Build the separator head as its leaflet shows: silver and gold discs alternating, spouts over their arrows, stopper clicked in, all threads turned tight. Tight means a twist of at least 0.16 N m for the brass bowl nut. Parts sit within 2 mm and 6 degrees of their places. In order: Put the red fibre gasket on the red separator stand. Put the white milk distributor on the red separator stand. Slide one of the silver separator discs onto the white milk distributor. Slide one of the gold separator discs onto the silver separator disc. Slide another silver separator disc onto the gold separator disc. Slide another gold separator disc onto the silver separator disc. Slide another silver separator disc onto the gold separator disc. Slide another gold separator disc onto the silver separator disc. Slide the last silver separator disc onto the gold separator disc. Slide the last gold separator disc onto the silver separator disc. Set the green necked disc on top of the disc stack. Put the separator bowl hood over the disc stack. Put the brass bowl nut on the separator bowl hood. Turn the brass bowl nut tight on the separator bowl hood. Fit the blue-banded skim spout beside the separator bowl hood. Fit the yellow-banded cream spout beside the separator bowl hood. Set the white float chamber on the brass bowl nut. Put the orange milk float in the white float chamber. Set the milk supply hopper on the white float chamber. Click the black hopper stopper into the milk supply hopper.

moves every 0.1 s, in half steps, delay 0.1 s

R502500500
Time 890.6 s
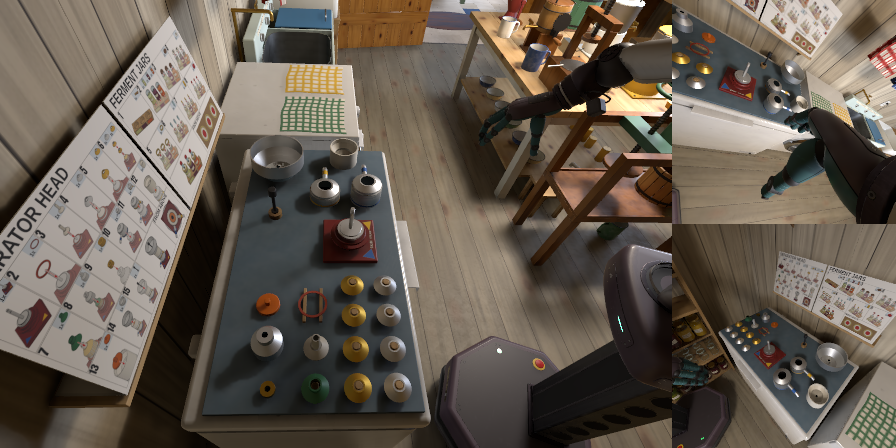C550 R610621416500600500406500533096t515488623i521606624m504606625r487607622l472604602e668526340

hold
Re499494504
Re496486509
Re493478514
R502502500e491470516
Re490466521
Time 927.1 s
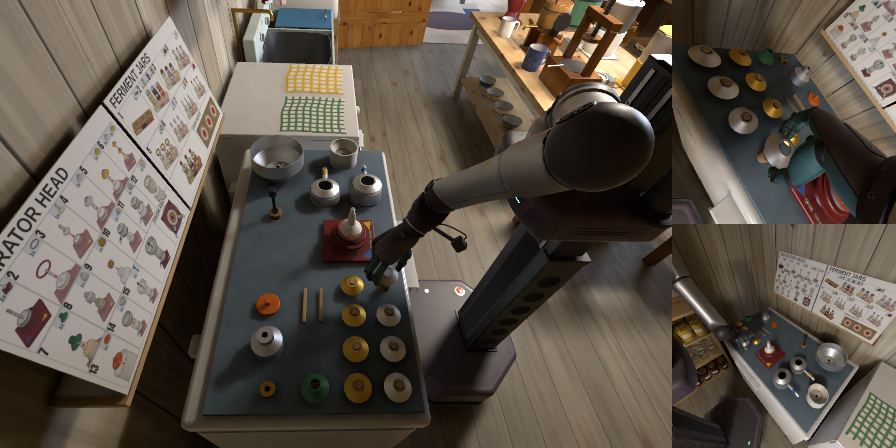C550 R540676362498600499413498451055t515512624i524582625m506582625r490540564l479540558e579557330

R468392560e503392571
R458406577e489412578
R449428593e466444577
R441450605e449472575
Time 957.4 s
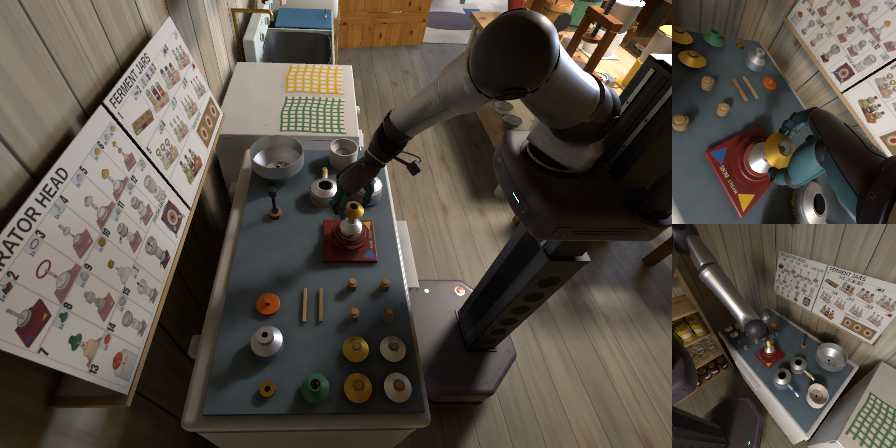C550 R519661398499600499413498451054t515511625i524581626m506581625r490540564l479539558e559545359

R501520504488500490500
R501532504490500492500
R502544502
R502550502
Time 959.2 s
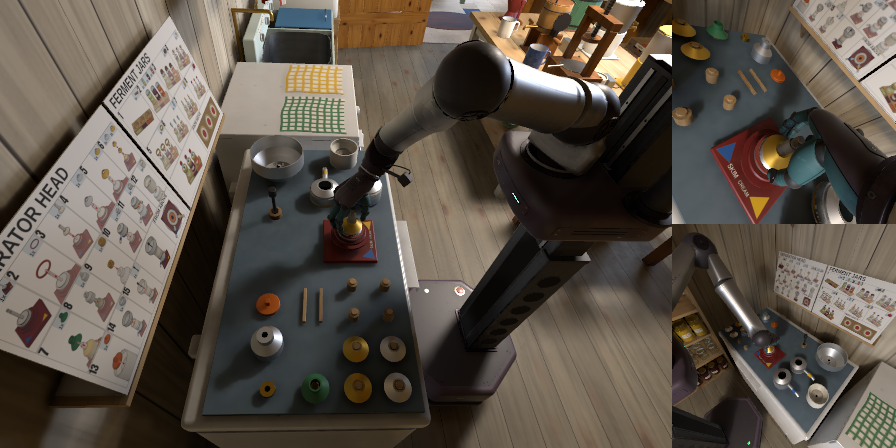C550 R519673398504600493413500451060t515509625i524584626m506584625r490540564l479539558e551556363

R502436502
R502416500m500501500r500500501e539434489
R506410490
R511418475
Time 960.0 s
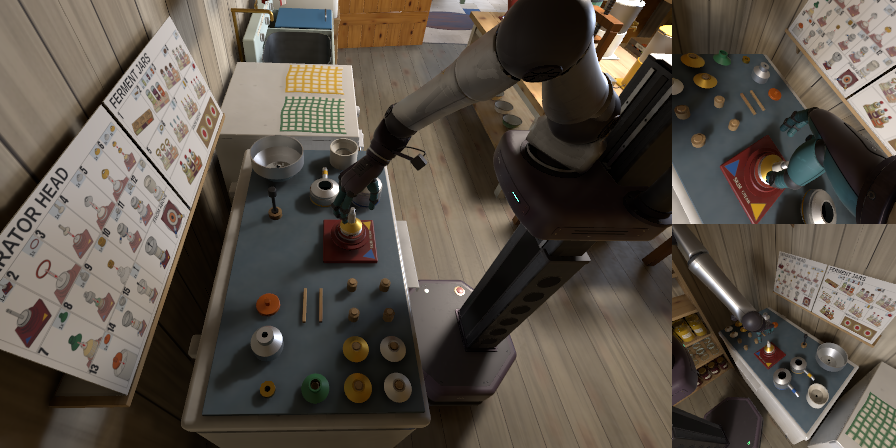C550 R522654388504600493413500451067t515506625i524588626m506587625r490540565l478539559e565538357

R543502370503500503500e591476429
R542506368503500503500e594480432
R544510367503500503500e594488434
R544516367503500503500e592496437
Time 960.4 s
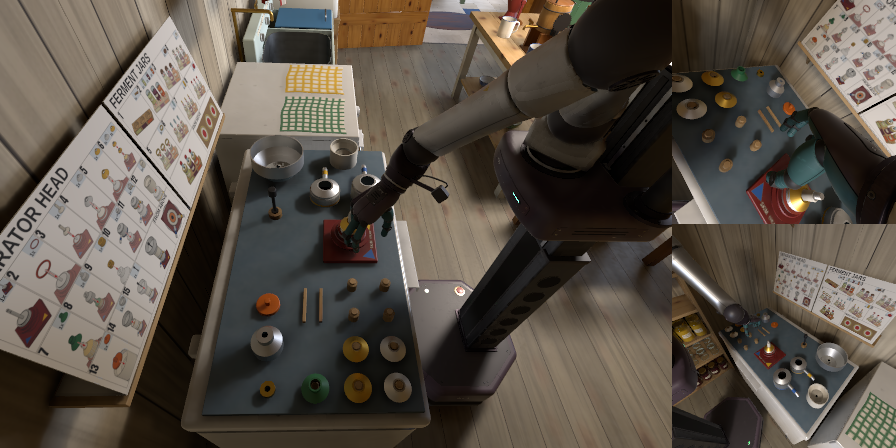C550 R528655367502600495413499451067t515506625i524588626m506587625r490540565l478539559e580534345

R542522368503500503500e591506437
R543530370503500503500e589518437
R541538372503500503500e584532436
R540550376503500503500e579546433
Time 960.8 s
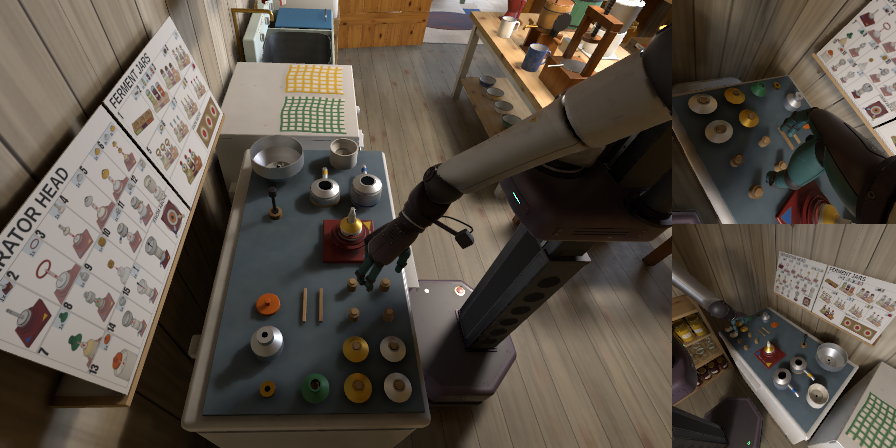C550 R535659344500600497413499451067t515506625i524588626m506587625r490540565l478539559e595534335

R538566387e572566429
R533582400503500503500
R526592425
R519594449502500502500
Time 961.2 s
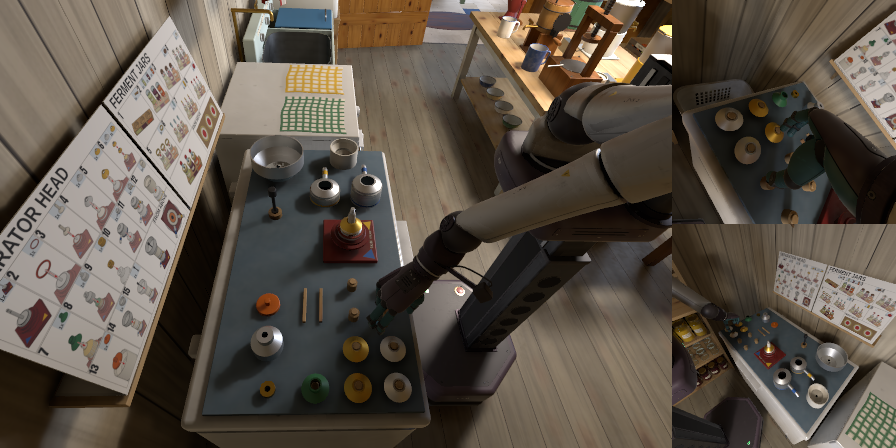C550 R540670325499600499413498451067t515506625i524588626m506587625r490540565l478539559e606544324

R512580473
R506560489
R503536495
hold
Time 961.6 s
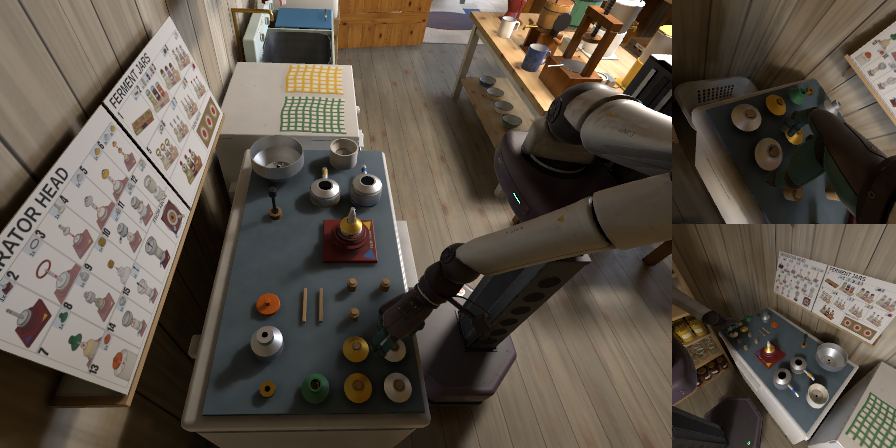C550 R542683320499600500413499451067t515506625i524588626m506587625r490540565l478539559e609558316

hold
hold
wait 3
R501508504
R501518504
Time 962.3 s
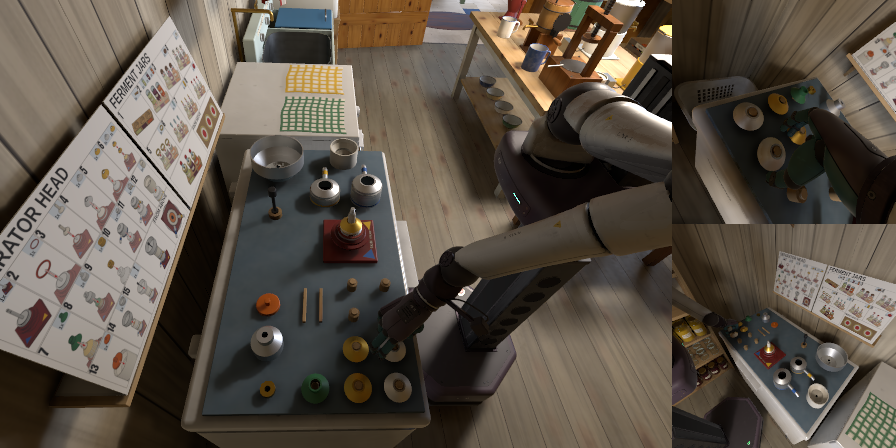C550 R542684320499600500413499451067t515506625i524588626m506587625r490540565l478539559e609560316

R501528504e504538489
R500532502e507542486
R502528500e508536488
R502522502e503526493
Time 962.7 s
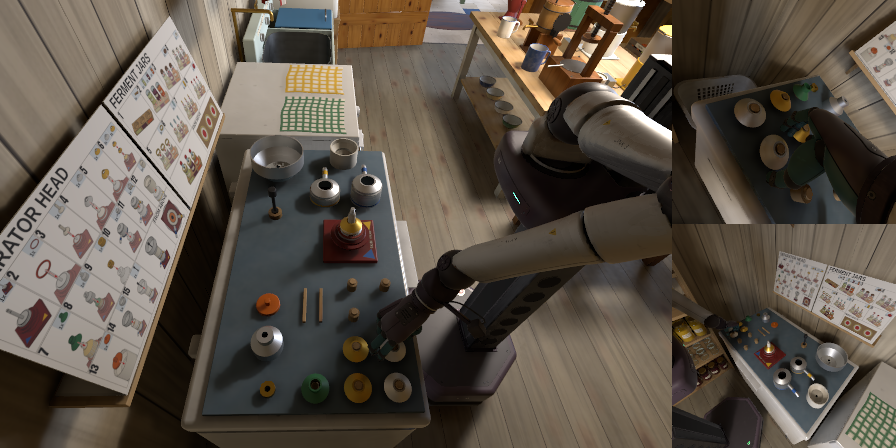C550 R542688320499600500413499451067t515506625i524588626m506587625r490540565l478539559e609565314

Re503516495
hold
hold
hold
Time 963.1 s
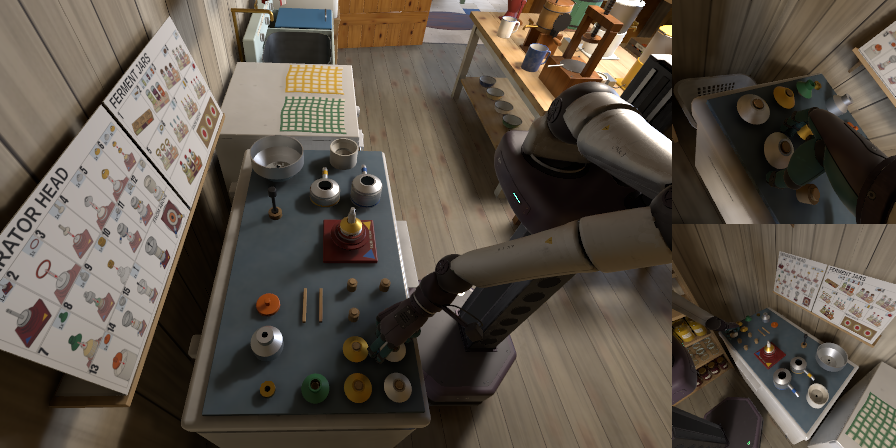C550 R542691320499600500413499451067t515506625i524588626m506587625r490540565l478539559e610568313

hold
Rt500504500i500496500m500495500
hold
Rt500504500i500495500m500495500
Rt500504500i500495500m500496500
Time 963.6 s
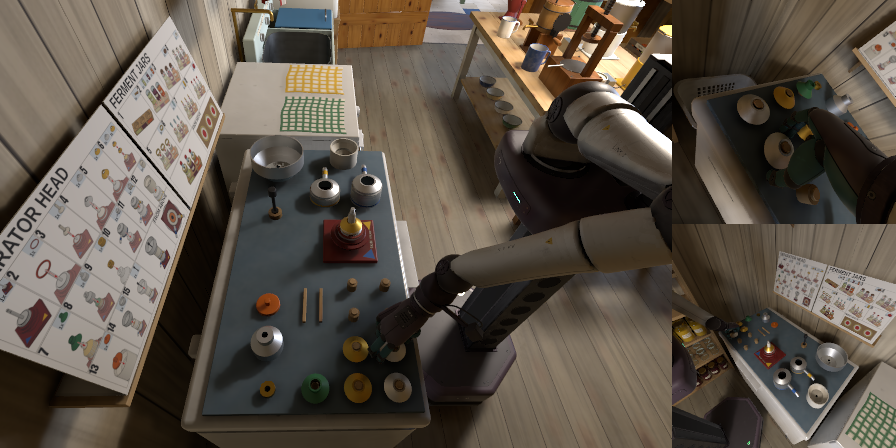C550 R542691320499600500413499451061t515508625i524585626m506584625r490540565l478539559e610568313

Rt500504500i500495500
Rt500504500
Rt500501500i499500500m501500500
Rr500500499l501500499
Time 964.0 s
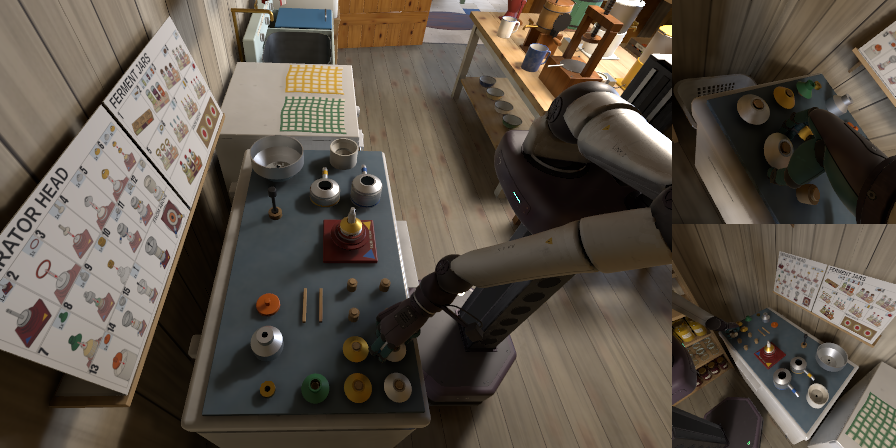C550 R542691320499600500413499451054t515511625i524581626m506581625r490540565l478539559e610568313

hold
Ri500499500m500499500
Rr500500499
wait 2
R500490502
R500480502
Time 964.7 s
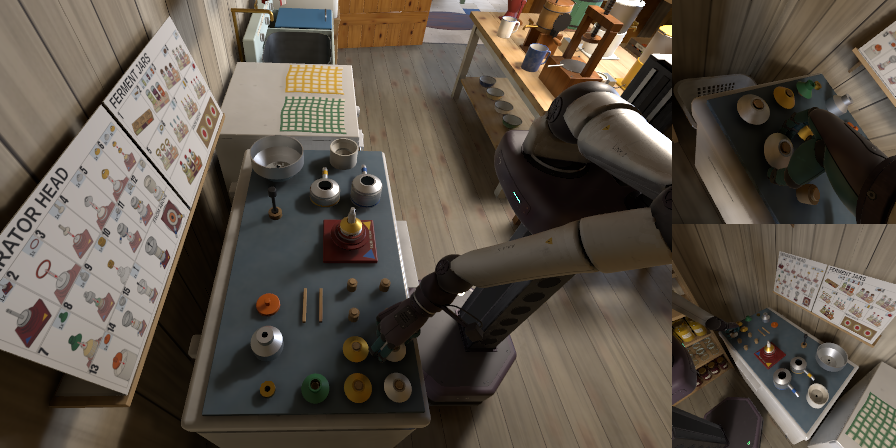C550 R542691320499600500413499451055t515511625i523581626m507581625r490540564l479539558e610568313

R500462502
R501446504
R499424513
R495406524
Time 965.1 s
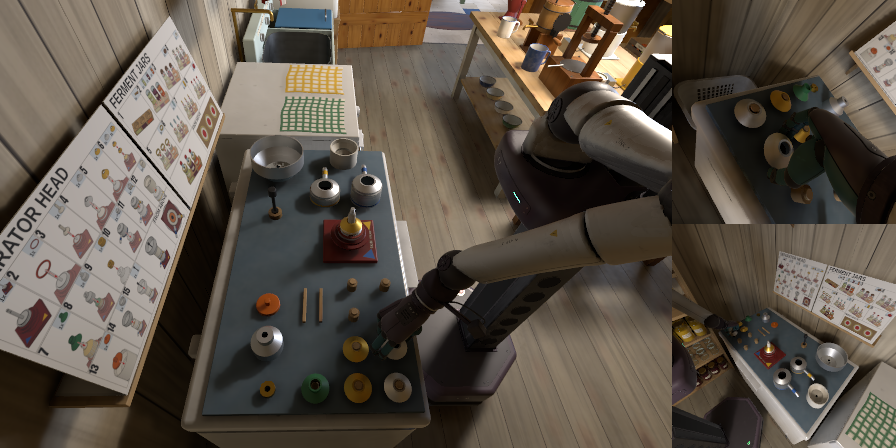C550 R542686320499600500413499451055t515511625i523581626m507581625r490540564l479539558e610563315

R488398548
R483400569e478402556
R477410589e466414559
R473424602t501502500
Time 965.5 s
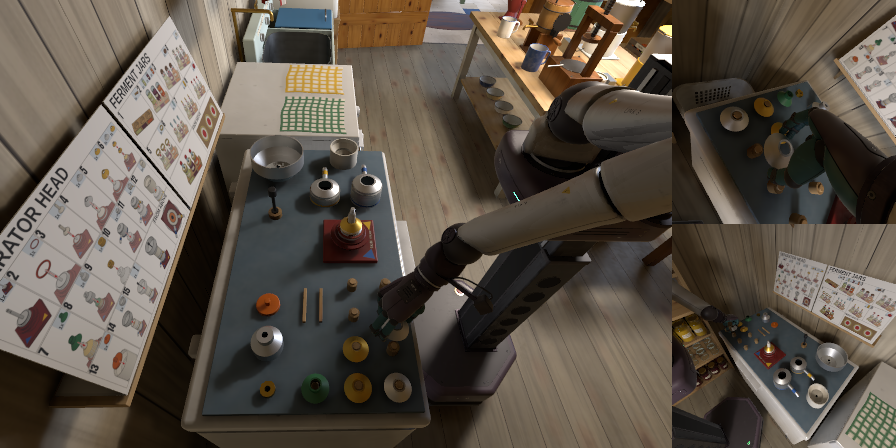C550 R540671326498600500413498451055t515511625i523581626m507581625r490540564l479539558e607547322

R470440613
R467452620e434462552
R466464624t500502500e427478549
R467470628e423490550
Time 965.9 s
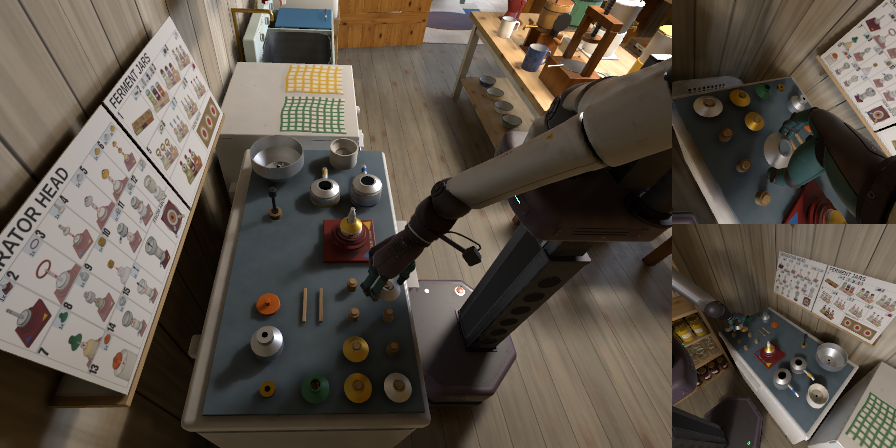C550 R535659344498600500413498451055t516511625i523581626m507581625r490540564l479539558e598537331

R465478629e417498551
R465482631e414506554
R465488631e412514554
R465492631e411520559
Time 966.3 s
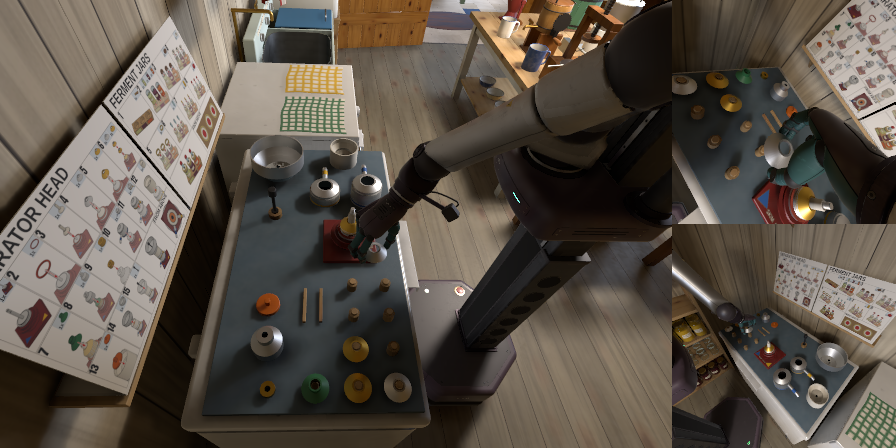C550 R529655365498600500413498451055t515511625i523581626m507581625r490540564l479539558e585535340

R465494629e411524563
R466498624t499501500e414528566
R471510611e421536560
R477520591e430542552
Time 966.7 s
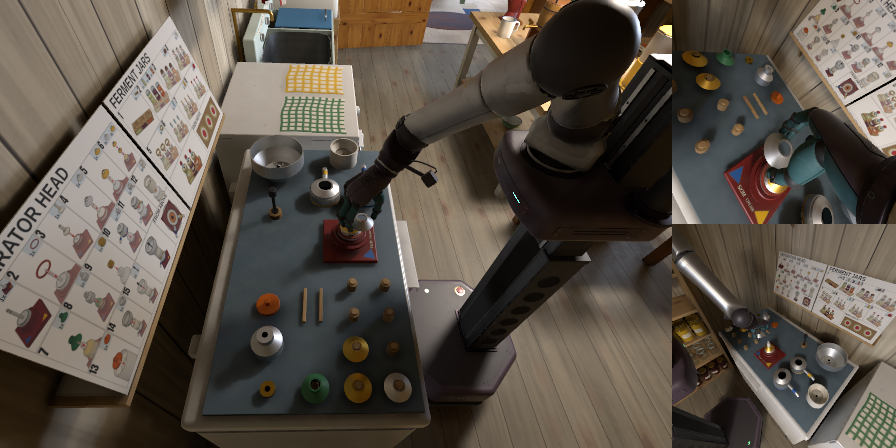C550 R523655386499600500413499451055t515511625i523581626m507581625r490540564l479539558e571539350

R487530560e447540536
R493532534t500502500e462538521
R497524515
hold
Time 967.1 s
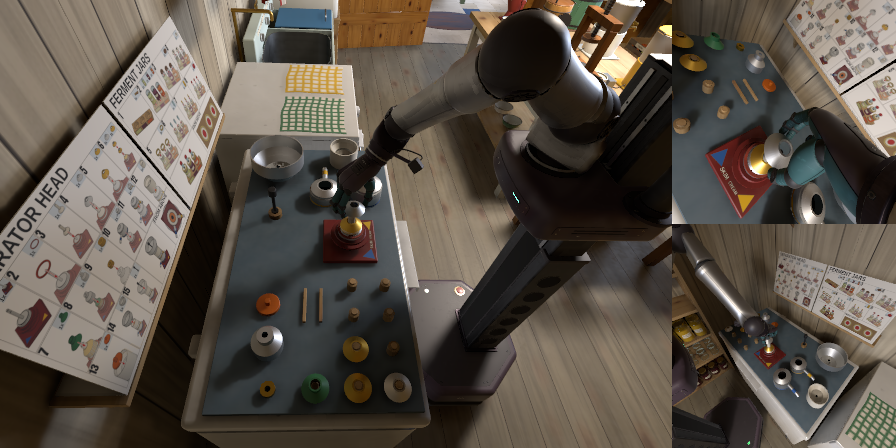C550 R519659398499600500413499451055t515511625i523581626m507581625r490540564l479539558e561545357

R501504504498500502500
hold
hold
R502498502500500500500
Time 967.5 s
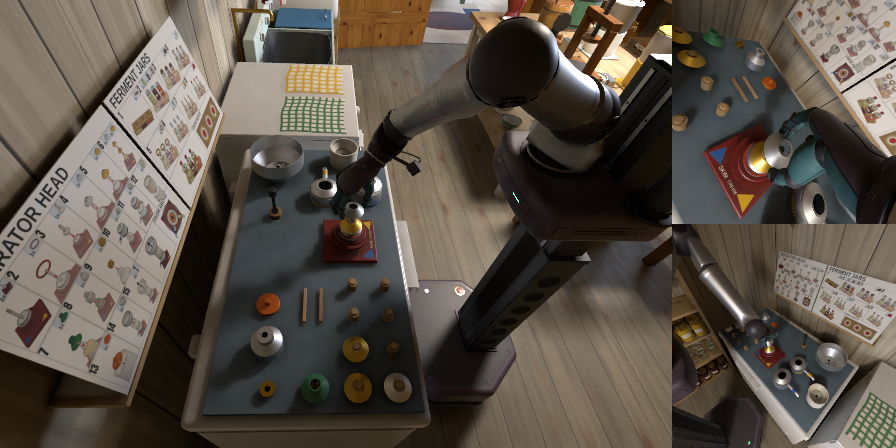C550 R519661398498600499413498451055t515511625i523581626m507581625r490540564l479539558e559547357

Rt501502500
hold
hold
R502510502
R502522502502500500500
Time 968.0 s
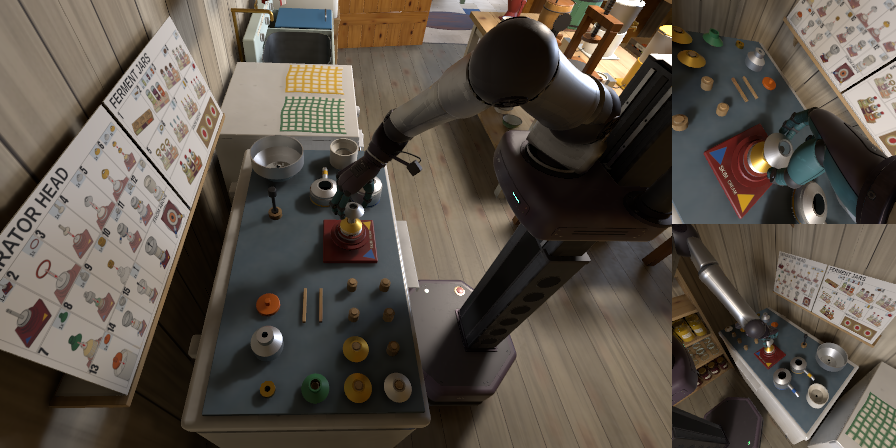C550 R519660398498600499413498451055t515511625i523581626m507581625r490540564l479539558e559547357

R502538502
R502546502
R502548502t500501500
R502546502
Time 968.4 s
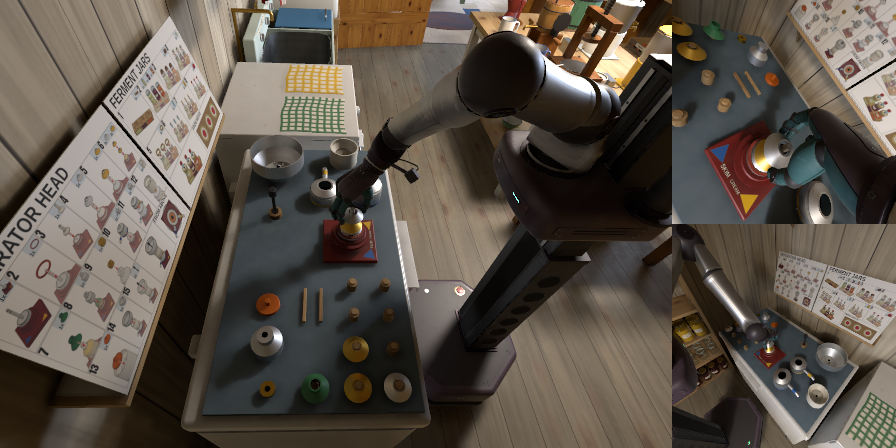C550 R519667398499600500413499451055t515511625i523581626m507581625r490540564l479539558e557551357

R502536502e485536497
R502526502
R502514502t499502500
hold
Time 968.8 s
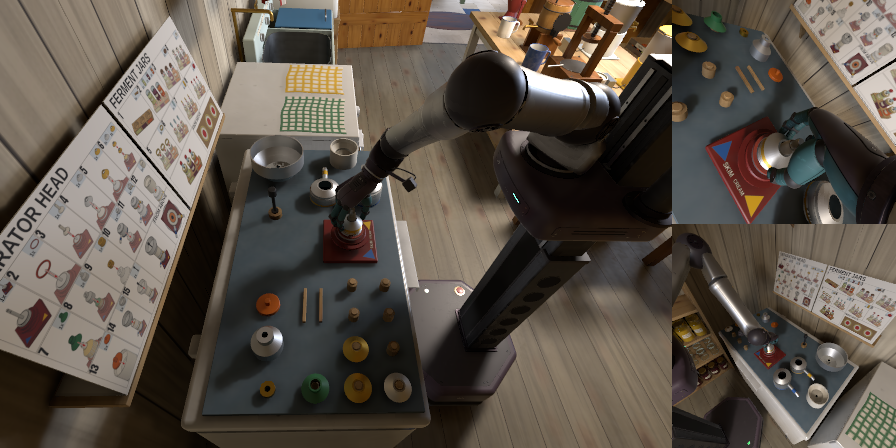C550 R519673398499600500413499451055t515511625i523581626m507581625r490540564l479539558e554557357

hold
hold
Rt501501500
hold
hold
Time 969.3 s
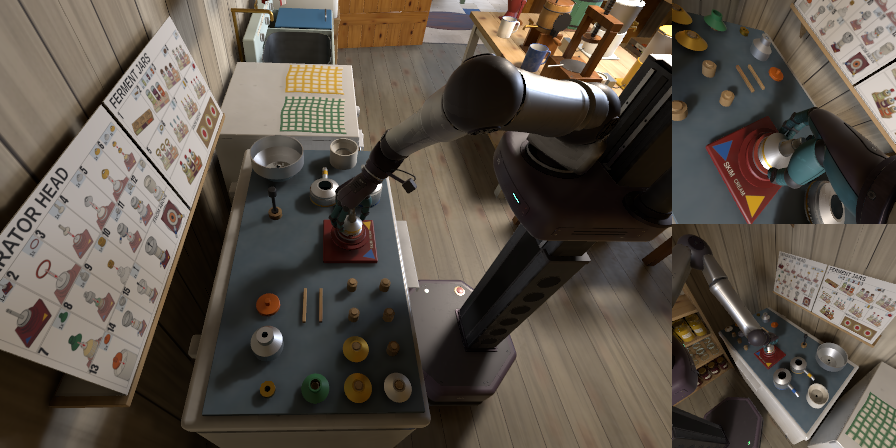C550 R519673398498600500413499451055t515511625i523581626m507581625r490540564l479539558e554558357

Rt500501500
R502498502t499500500i500500501m500501500
R502496502t499498500i500502500m500502500
R502492502t500496500i500505500m500505500
R502480502t500495500i500505499m500505500
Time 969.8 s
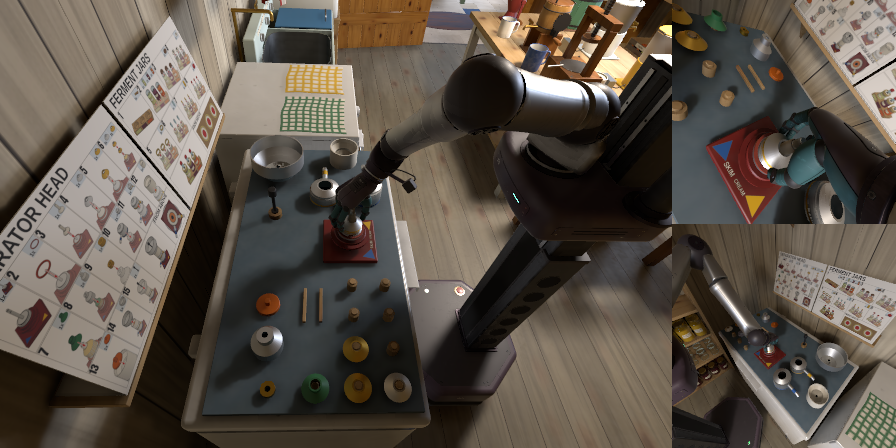C550 R519673398498600500413499451056t515510625i523582626m507582625r490540564l479539558e554558357

R502464502t500497500i500504500m500505500r500500501l500500501
R503440503i500502500
R502420502r500500501e538434496
R502414491r500500501e548428487
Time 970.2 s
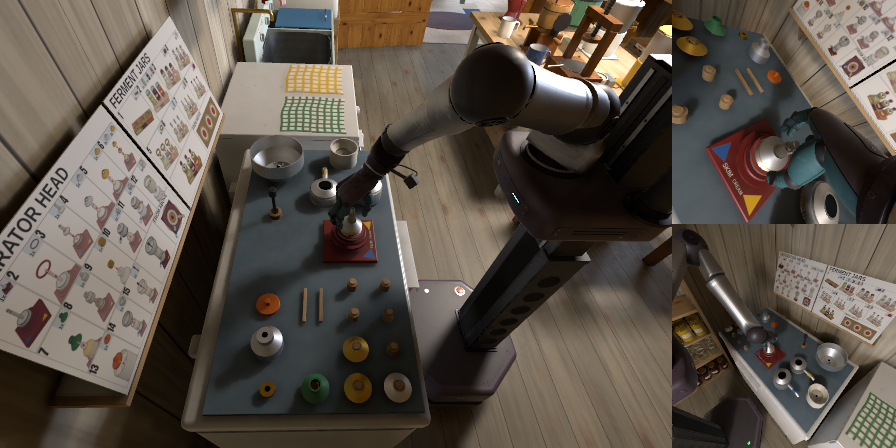C550 R519668398498600500413499451066t515506625i524587626m507587625r490540565l479539559e556553357

R503422475
R502444444
R504468415
R504484389e573470443
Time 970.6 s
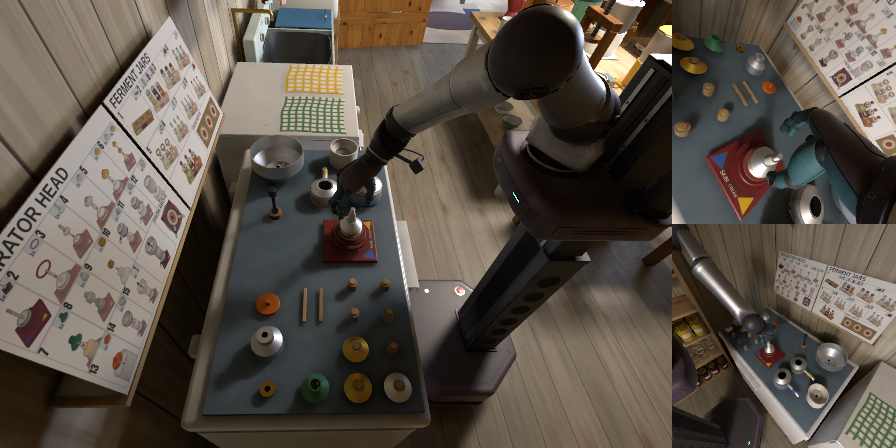C550 R519655394498600500413499451066t515506625i524587626m507588625r490540566l479539559e565542354

R505494374e576478438
R507502367e577486440
R507506365e574490445
R507510365e569496452
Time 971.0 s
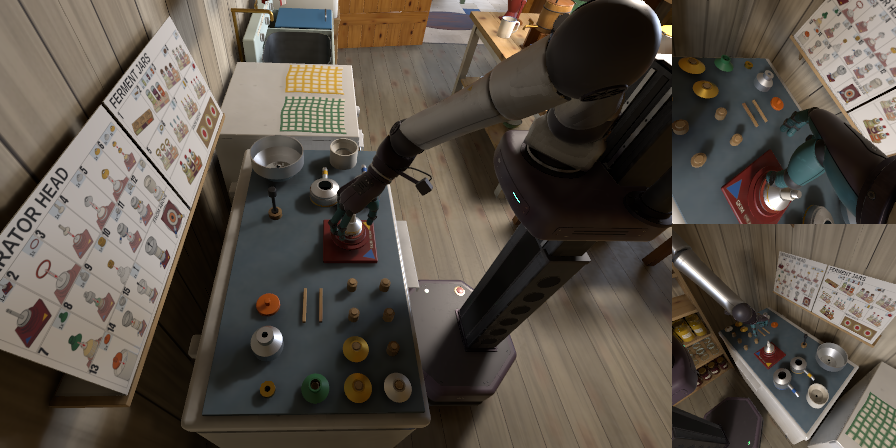C550 R519654374499600500413499451066t515506625i524587626m507588625r490540566l479539559e577537345

R507516365e563504453
R505522366e557512453
R506528368e549522454
R506540372498500500500e541534452
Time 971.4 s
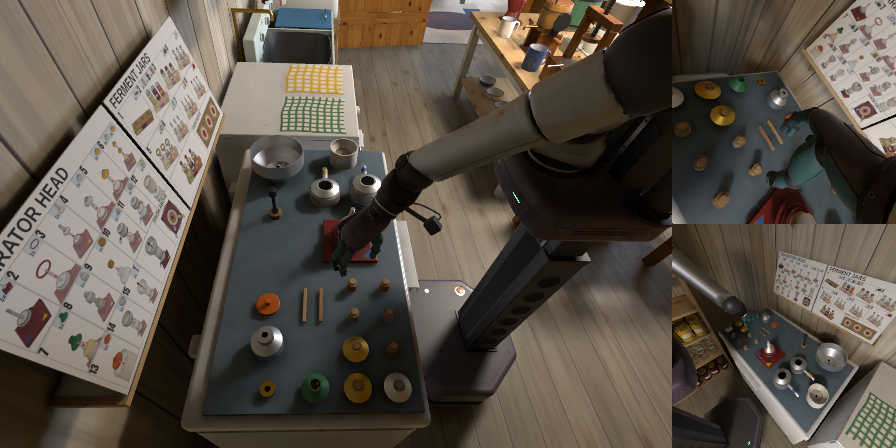C550 R520656352499600500413499451066t515506625i524587626m507588625r490540566l479539559e588537337

R507550375e532546452
R506568388e523566446
R507582400e517582445
R506592425e511594446
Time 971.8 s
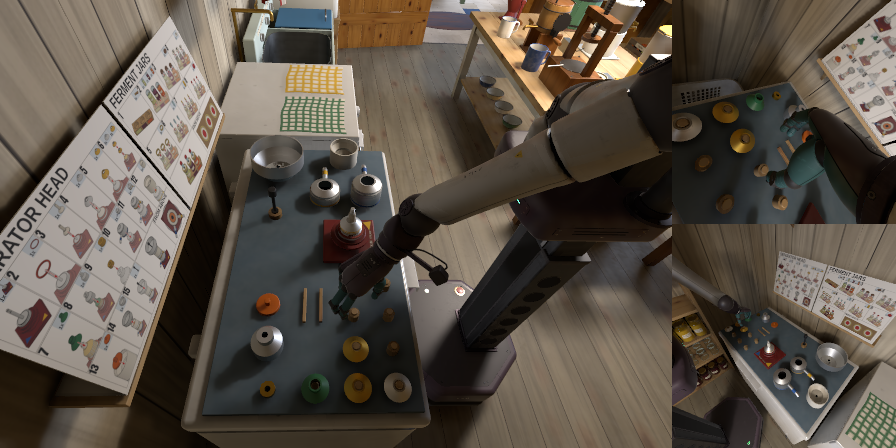C550 R520665331499600500413499451066t515506625i524587626m507588625r490540566l479539559e593544329

R505592450e506596454
R503578475e500582465
R502558489e501564475
R502532498
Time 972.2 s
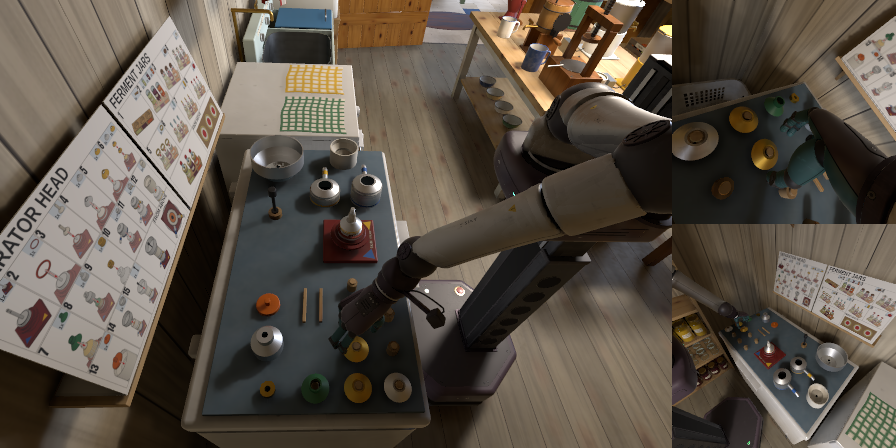C550 R521680320499600500413499451066t515506625i524587626m507588625r490540566l479539559e594558321

R502514502
hold
hold
hold
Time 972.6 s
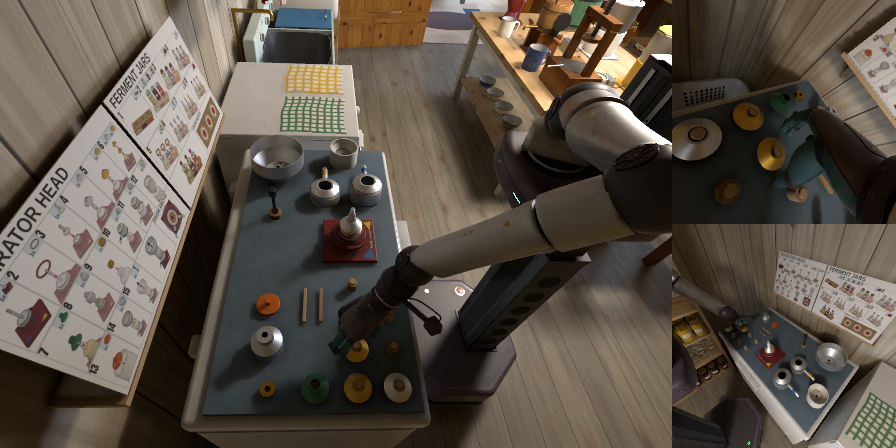C550 R521684320499600500413499451066t515506625i524587626m507588625r490540566l479539559e594563319

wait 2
R500508502
R500520502
R500530502
R500534502
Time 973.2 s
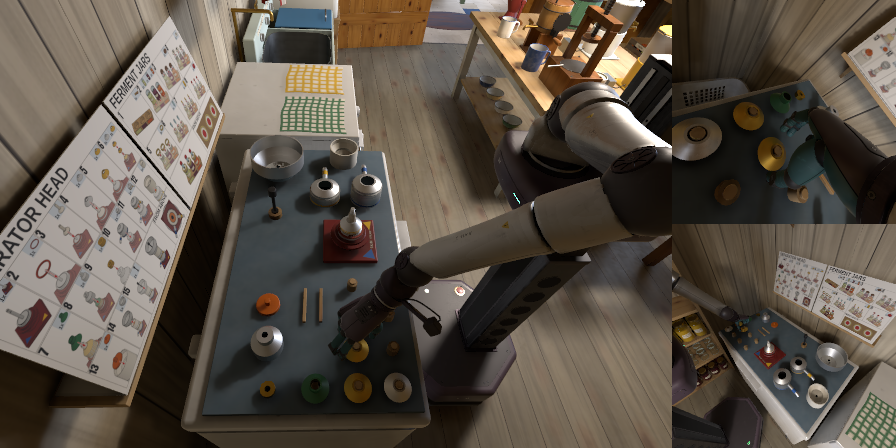C550 R521685320498600499413498451066t515506625i524587626m507588625r490540566l479539559e594564319

R502528502
R502522502
R502512502
hold
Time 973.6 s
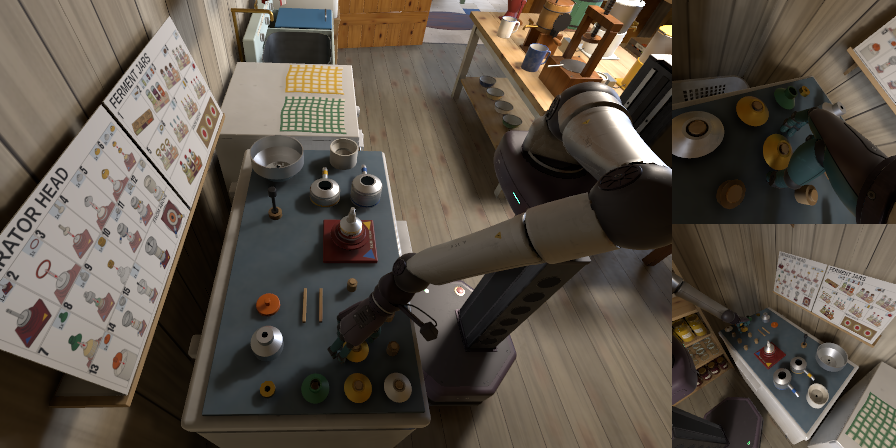C550 R520690320499600499413498451066t515506625i524587626m507588625r490540566l479539559e593569318

hold
hold
hold
Rt500504500i500497500m500495500
hold
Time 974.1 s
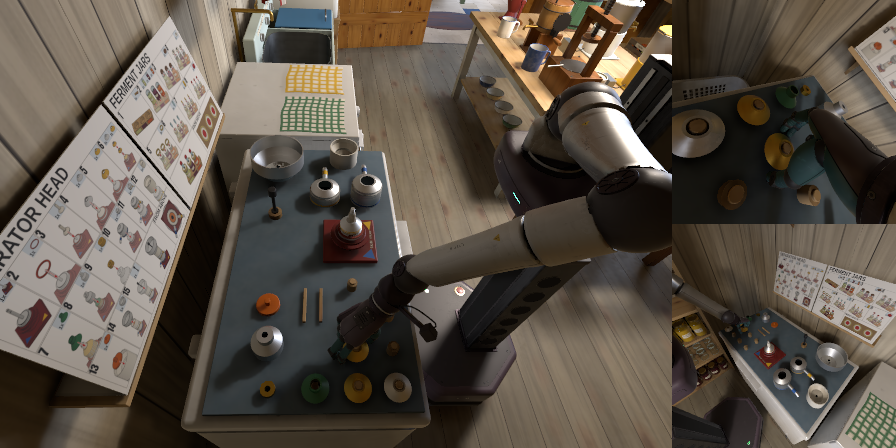C550 R520691320498600499413498451066t515506625i524587626m507588625r490540566l479539559e593570318

Ri500496500m500495500
Rt500503500i500496500m500495500
Rt500504500i500496500
Ri500496500
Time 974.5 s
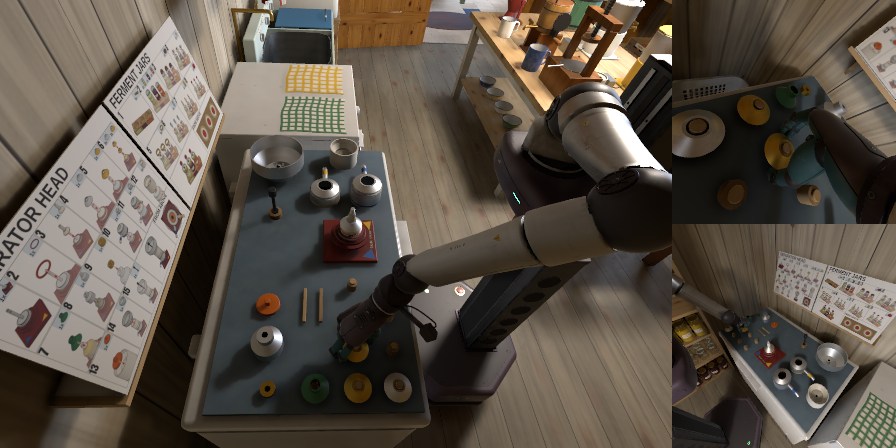C550 R520691320498600499413498451056t515510625i523582626m507581625r490540566l479539559e593570318

Rt500501500i500500499m500499500
Ri500501500r500500499
Rl500500499
Ri500499500m500498500
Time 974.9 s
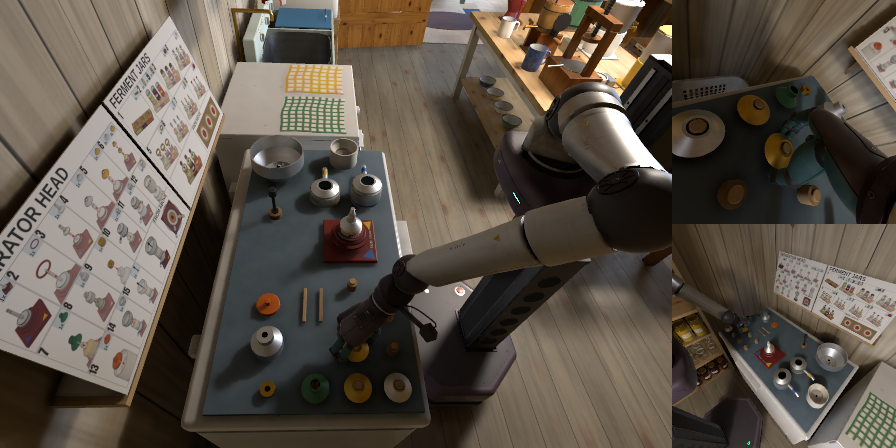C550 R520691320498600499413498451055t515511625i524582625m507581625r490540565l479539559e593570318

Rr500500499
hold
Rt500502500
hold
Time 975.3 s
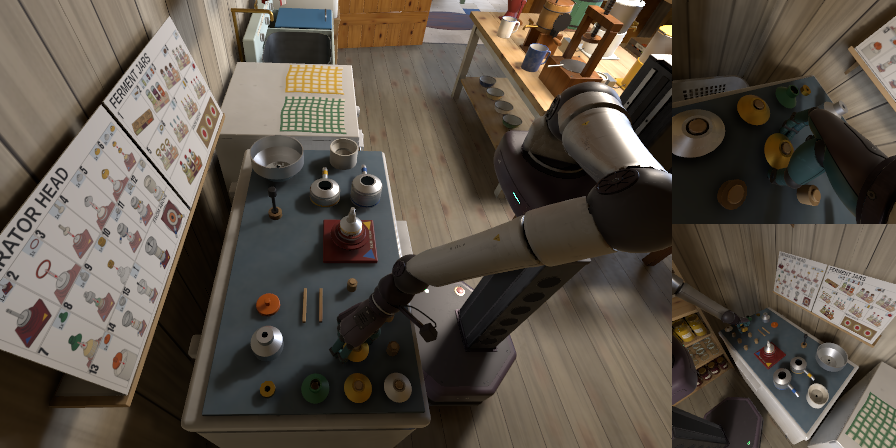C550 R520691320498600499413498451055t515510625i524581625m507580625r490540564l478539558e593570318

hold
R502488502
R502476502
R501458504
R501440506e507446513
R502414516e504420526
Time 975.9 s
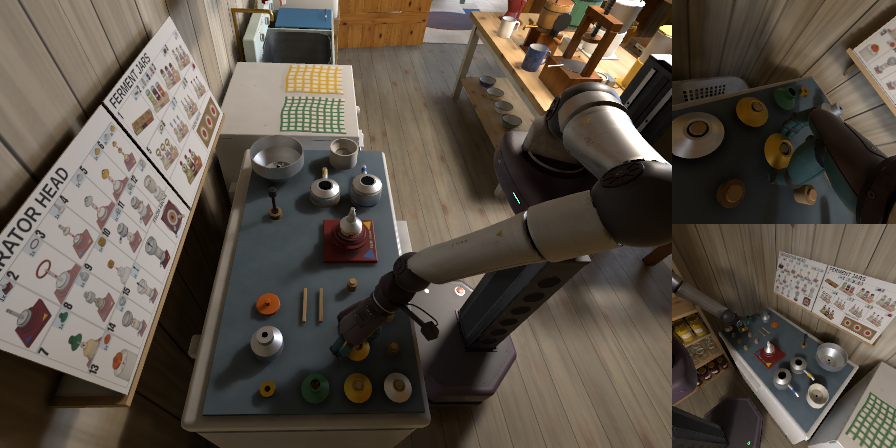C550 R521688320498600500413498451055t515510625i524581625m507580625r490540564l478539558e593567318

R501396533e504400536
R499388560e496394548
R500396584e490402556
R501412606e482418555
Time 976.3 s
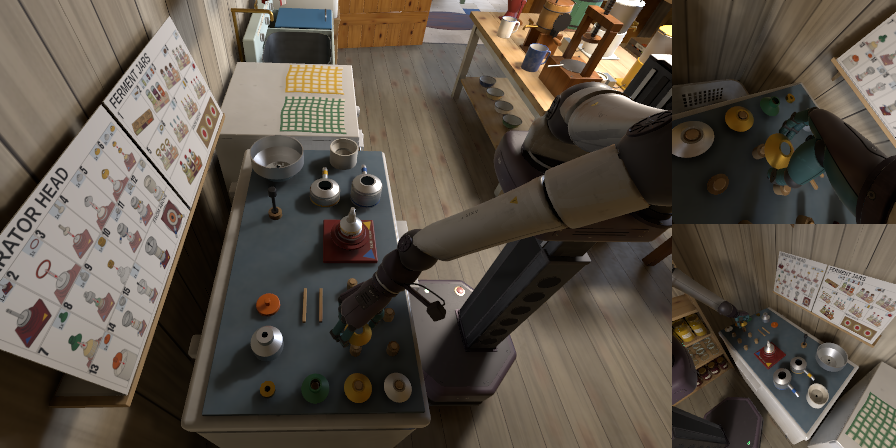C550 R520673324498600499413498451055t515510625i524581625m507580625r490540564l478539558e594552323

R500428621e473434555
R500444631e463452553
R500456637e454468551
R499468642e445482549
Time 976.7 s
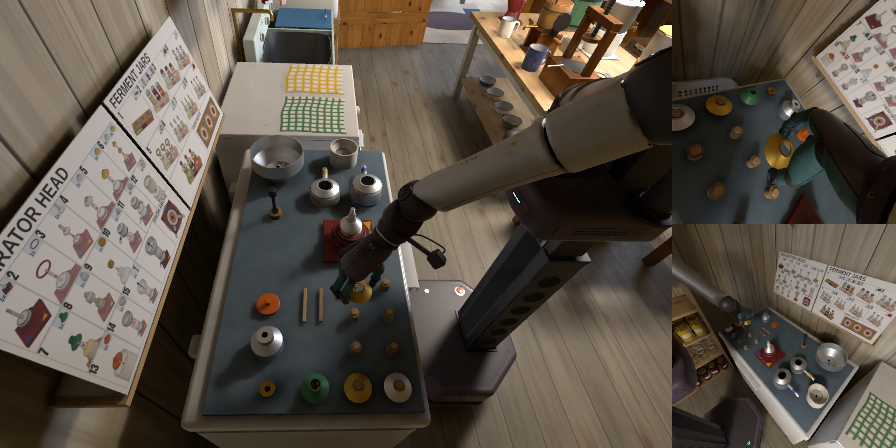C550 R520660343498600499413498451055t515510625i524581625m507580625r490540564l478539558e590540332

R499476644e437492549
R501484643e430502552
R499488644e424508556
R499492644e421516560
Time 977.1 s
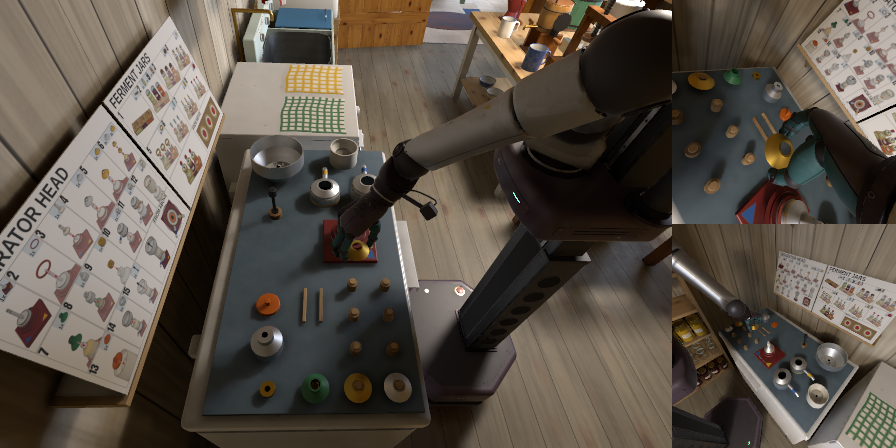C550 R519656366498600499413498451055t515510625i524581625m507580625r490540564l478539558e581538341

R501496641e420522565
R501508627e422530562
R501518606e429538557
R501528571
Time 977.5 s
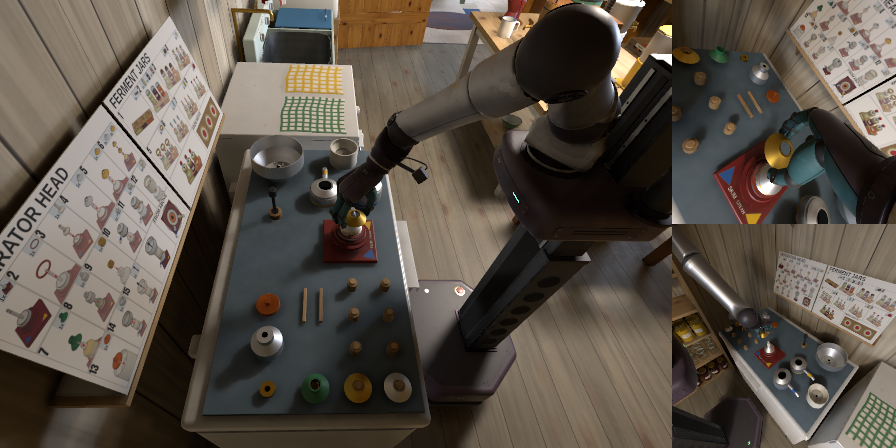C550 R519655389498600499413498451055t515510625i524581625m507580625r490540564l478539558e568541351

R501534543
R502526520
hold
hold
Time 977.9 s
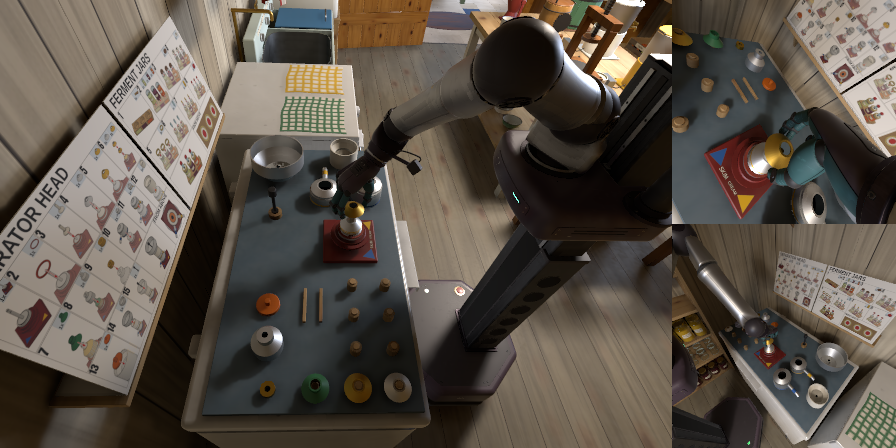C550 R519660398499600499413499451055t515510625i524581625m507580625r490540564l478539558e560547356

hold
hold
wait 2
R502516502500498502500
R502532500
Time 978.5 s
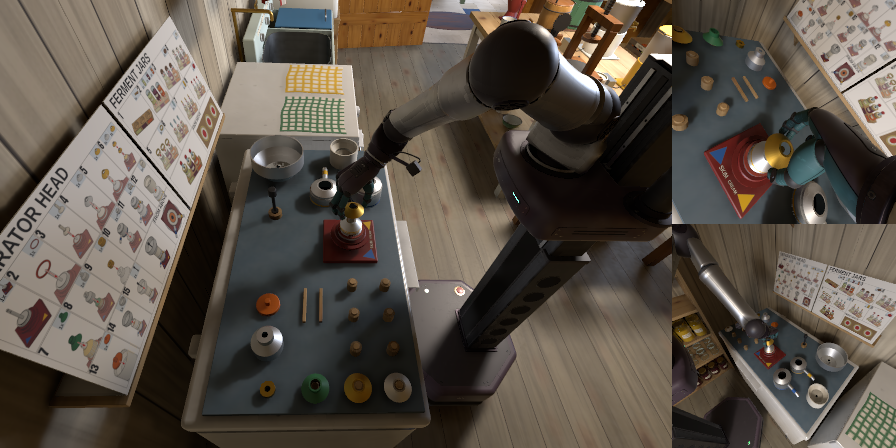C550 R519661398498600500413498451055t515510625i524581625m507580625r490540564l478539558e559547356

R504550499500500502500
R502556502500500502500e473552500
R504552501e477550499
R502540502
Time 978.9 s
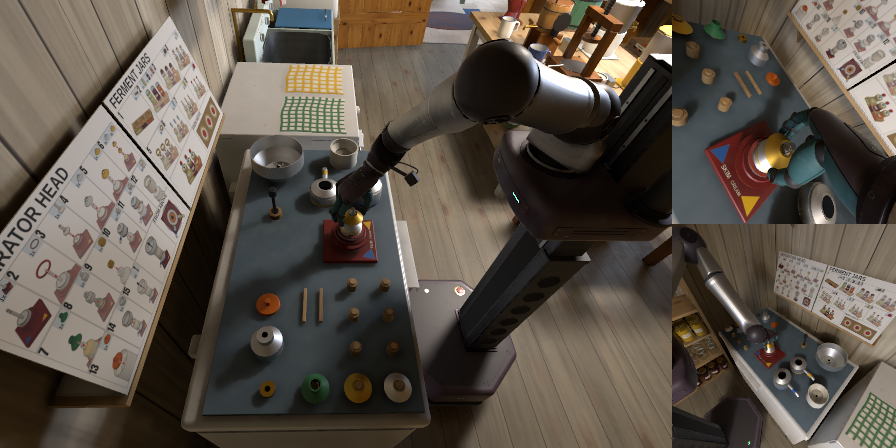C550 R519669398498600500413498450055t515510625i524581625m507580625r490540564l478539558e556553357

R502522502
hold
hold
R502500502
